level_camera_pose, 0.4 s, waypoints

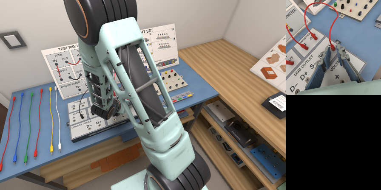R -91 620 495, 19 71 68, 97 -1 -26, 21. Base. Camera 684, 0 75 66, 100 0 0
R477655374519571568597499474021 B500500500

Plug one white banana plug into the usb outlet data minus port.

R476620370519570568596499474021
